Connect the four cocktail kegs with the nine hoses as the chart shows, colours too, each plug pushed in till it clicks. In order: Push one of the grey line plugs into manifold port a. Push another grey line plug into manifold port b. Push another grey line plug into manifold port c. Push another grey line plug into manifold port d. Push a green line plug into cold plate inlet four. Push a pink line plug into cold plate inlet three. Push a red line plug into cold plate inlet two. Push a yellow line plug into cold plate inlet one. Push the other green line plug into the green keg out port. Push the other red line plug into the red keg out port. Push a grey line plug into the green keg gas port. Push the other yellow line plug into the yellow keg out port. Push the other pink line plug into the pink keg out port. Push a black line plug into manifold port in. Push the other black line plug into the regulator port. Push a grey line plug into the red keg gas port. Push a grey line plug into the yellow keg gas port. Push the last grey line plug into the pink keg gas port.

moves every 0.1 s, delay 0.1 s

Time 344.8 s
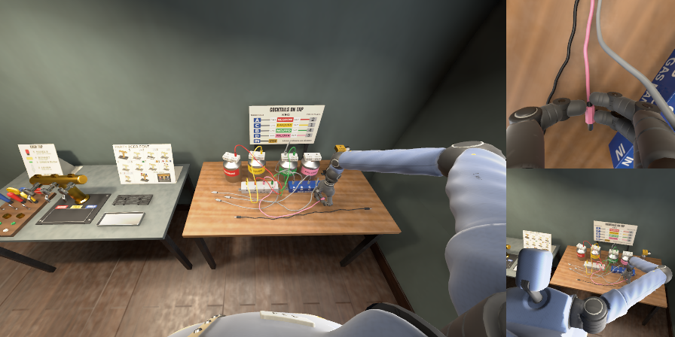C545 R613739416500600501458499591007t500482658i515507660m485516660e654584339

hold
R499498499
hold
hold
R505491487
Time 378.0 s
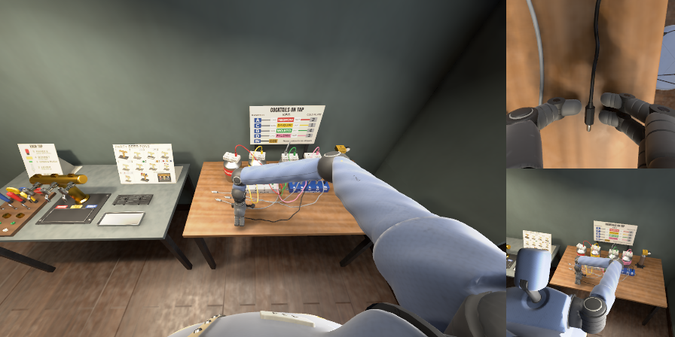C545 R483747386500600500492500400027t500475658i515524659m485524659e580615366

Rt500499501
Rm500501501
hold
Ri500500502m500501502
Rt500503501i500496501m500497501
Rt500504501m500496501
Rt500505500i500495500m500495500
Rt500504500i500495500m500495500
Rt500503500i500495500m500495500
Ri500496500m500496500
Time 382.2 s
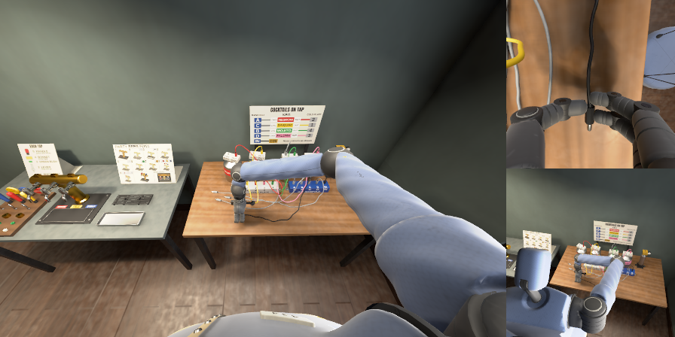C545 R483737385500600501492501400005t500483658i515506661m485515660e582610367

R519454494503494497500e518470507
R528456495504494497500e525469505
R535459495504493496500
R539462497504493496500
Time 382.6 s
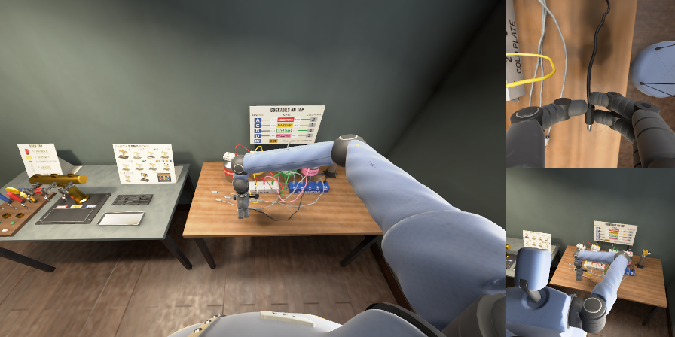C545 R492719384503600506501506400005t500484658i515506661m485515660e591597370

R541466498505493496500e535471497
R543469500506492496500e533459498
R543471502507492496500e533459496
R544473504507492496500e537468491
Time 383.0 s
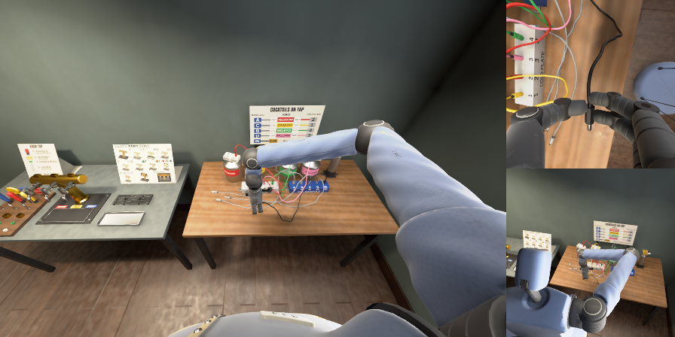C545 R509704384507599516512515402005t500484658i515506661m485515660e605582369

R546475505507491496500t500515491i500486491m500486493e543479485
R547475507509491496500t500512493i500488493m500488495e549490479
R548477508510491496500t500513493e550493475
R548479509510490495500t500515492i500487492m500487494e549489474
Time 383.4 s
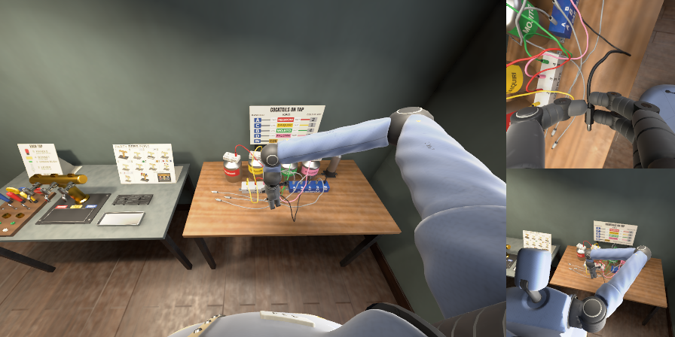C545 R527694387508596527524524406005t500483658i515506661m485515660e623572363

R547479511510490495500t500516490i500485491m500485492e548489470
R546479513511490494500t500514492i500487492m500487493e546489468
R546480513512490493500i500488493m500488494e546492465
R544481516512491492500t500515491i500487492m500487493e544494466
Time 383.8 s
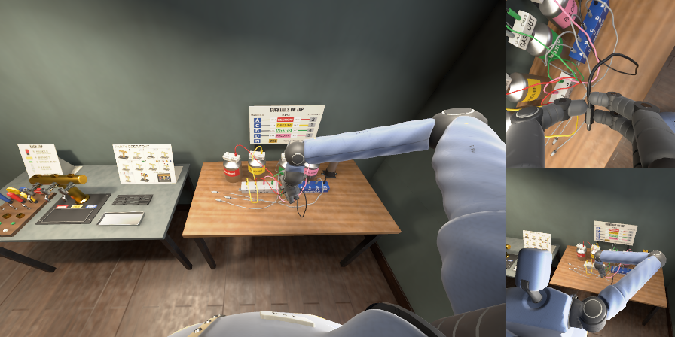C545 R551684393509589544542537417005t500483659i515506661m485515661e643566351

R544480520512491491500t500513493i500488493m500488494e541495463
R541481525512491489500e534496467
R537483528512492487500t500515491i500486491m500487493e527500473
R532483532512494486500t500517490i500485491m500485492e519501481
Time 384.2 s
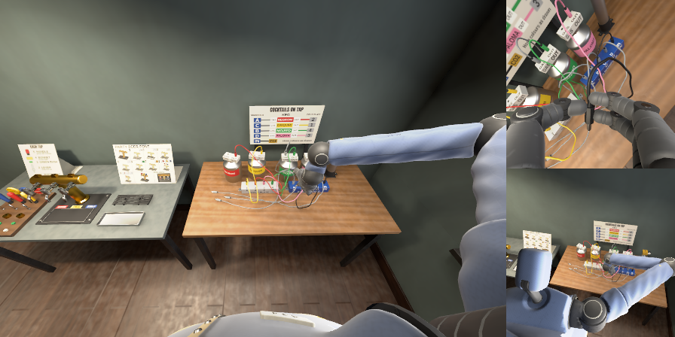C545 R568677402512580559556543429005t500483659i515506661m485515661e659563338

R530484534512496486500i500485490e512498486
R530486533511497485500e509497491
R530485532511498484500
R529486531510500483500
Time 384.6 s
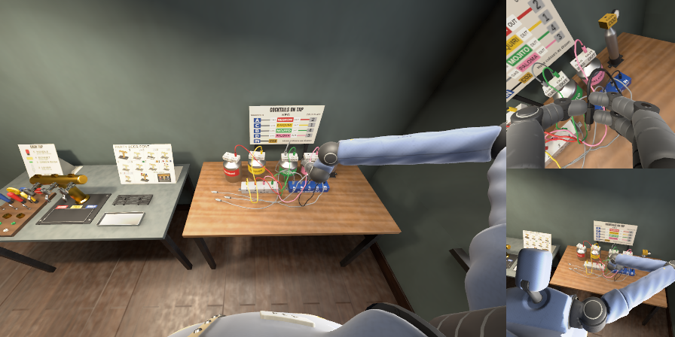C545 R585669419523564573572539443005t500483659i515506661m485515661e664562333

R529487530509502483500
R528487531509503483500
R528487531508504483500
R528486531507506483500
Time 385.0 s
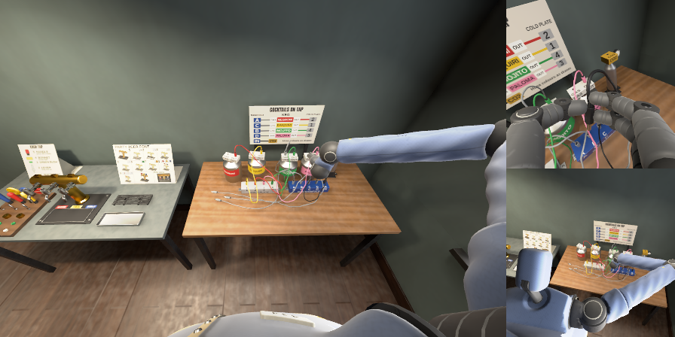C545 R599664434538546580580528446005t500483659i515506661m485515661e662562335

R529487531507508483500
R530488532507509484500
R532488532508509484500
R533490533508510485500
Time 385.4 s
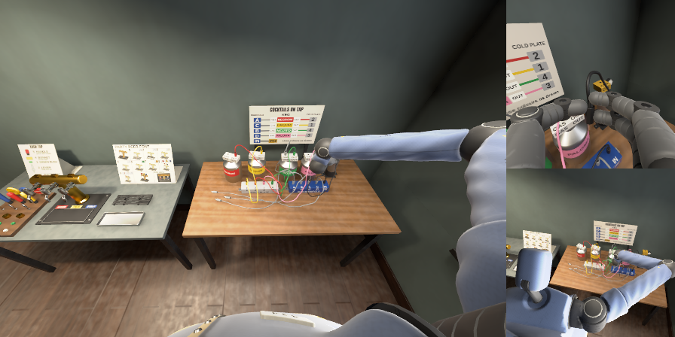C545 R614658448555527579579514440005t500483659i515506661m485515661e657570339

R533493534507510486500
R533498535506508489500
R534501536505506492500
R535502536
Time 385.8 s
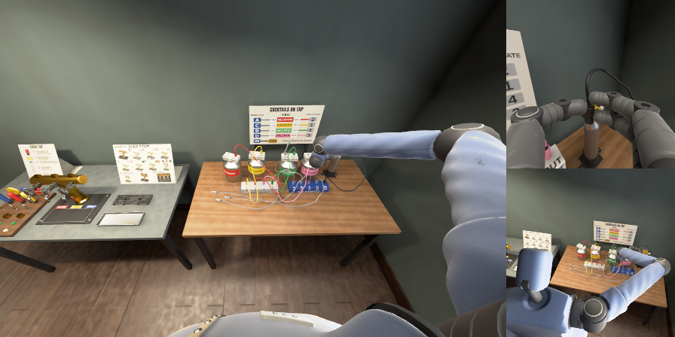C545 R630656464569508572572505431005t500483659i515507661m485515661e647573347

R535504535
R533505533500501501500e470482521
R529509529e481500512
R521514521e488509508
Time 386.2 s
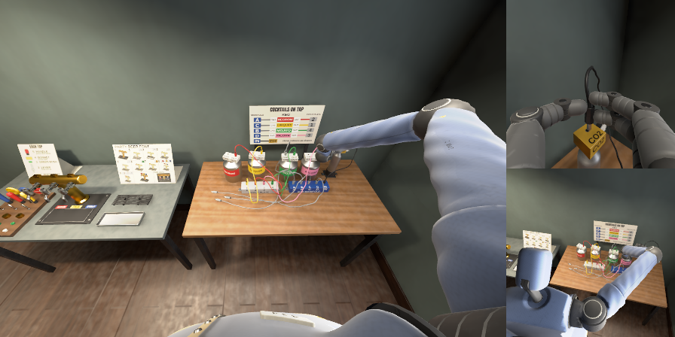C545 R647659479572502570570504428005t500483659i515506661m485515661e634563358

R513517513e492514505
R503512506e495512503
hold
R496498499
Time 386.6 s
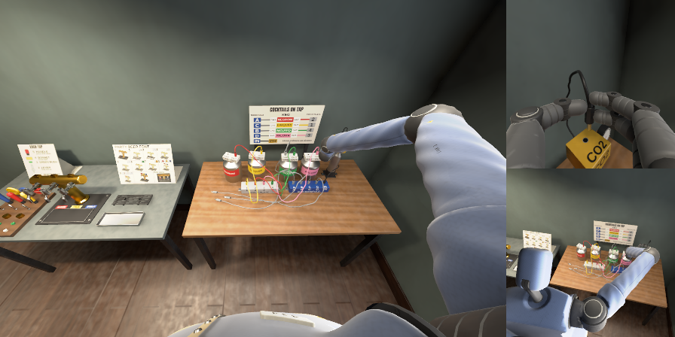C545 R654665486572503569569503428005t500483659i515506661m485515661e631567358

R497498498500499500500t500515492i500487492m500487493
Rt500512493i500488493m500489494
hold
hold
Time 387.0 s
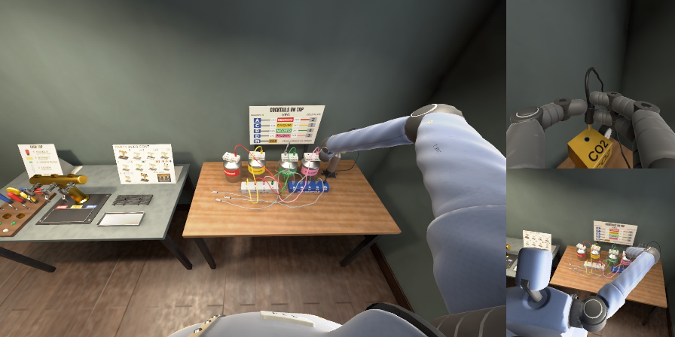C545 R653665487571504570570504429005t500483659i515507662m485515661e631567359

Rt500513493
hold
hold
hold
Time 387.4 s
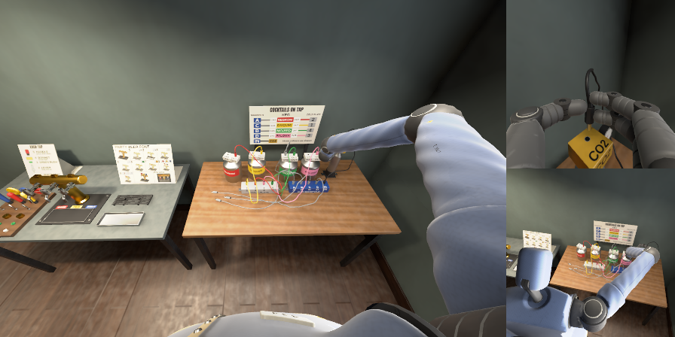C545 R653666487571504570570504429005t500483659i515507662m485515661e631567359

R498497497
hold
hold
hold
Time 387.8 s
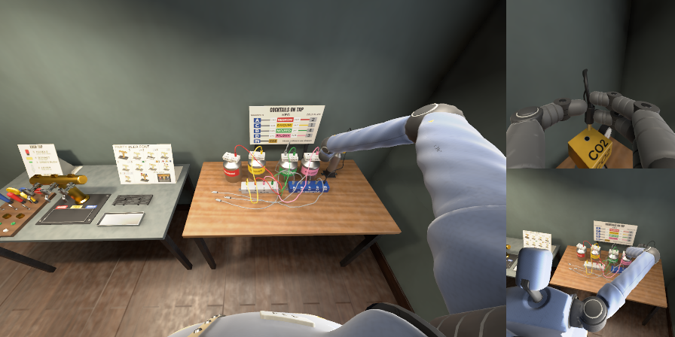C545 R653665486571504570570504429005t500483659i515507662m485515661e631567359

hold
hold
hold
hold
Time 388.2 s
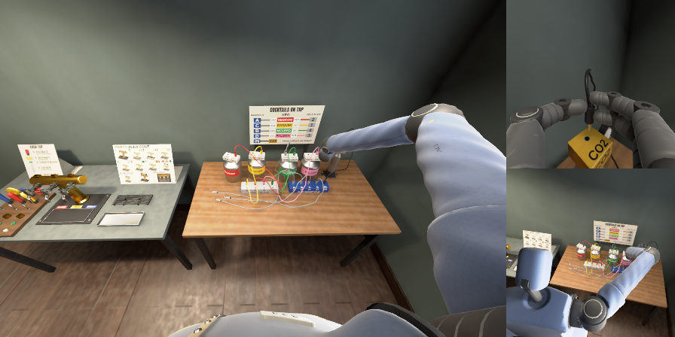C545 R653665486571504570570504429005t500483659i515507662m485515661e631567359

hold
hold
hold
hold
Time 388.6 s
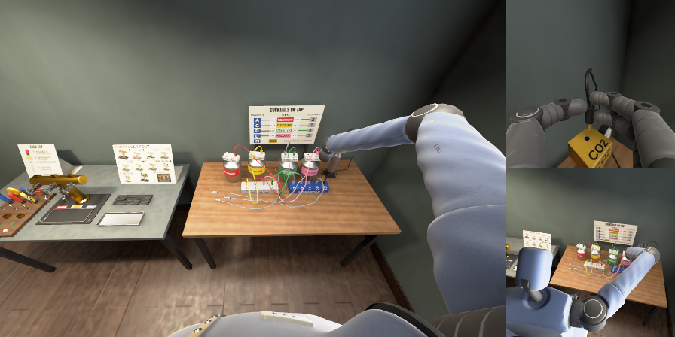C545 R653665486571504570570504429005t500483659i515507662m485515661e631567359

hold
hold
hold
hold
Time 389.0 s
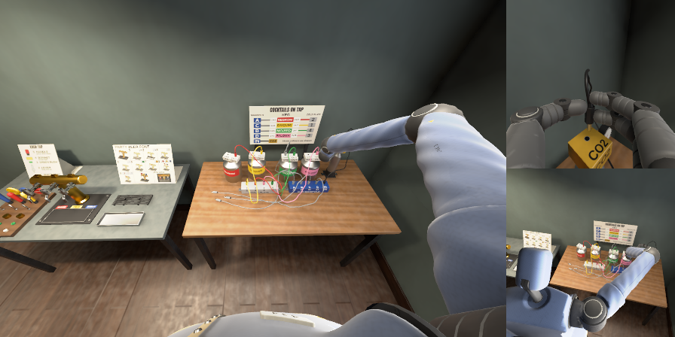C545 R653665486571504570570504429005t500483659i515507662m485515661e631567359

R498502499500500499500
R497506500
R497507501499500499500i500487492m500488494
R498506500i500488492
